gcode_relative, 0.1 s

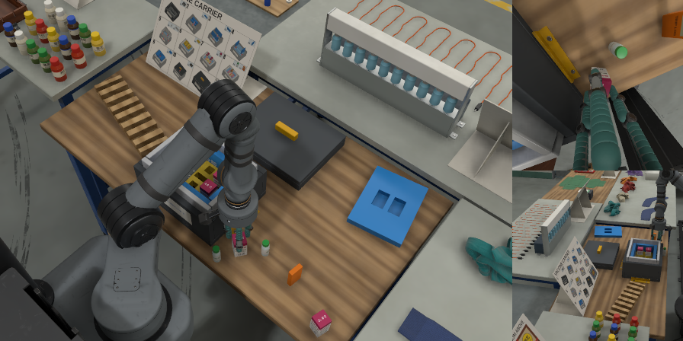R 425 52 67, 0 0 -100, 27 -96 0, 42. Base. Camera -87 -429 1345, 45 38 -81, 66 -75 2

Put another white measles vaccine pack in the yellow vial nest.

G91 G1 X0.2 Y0.0 Z16.7 A0.0 B0.0 C0.0 S39.7
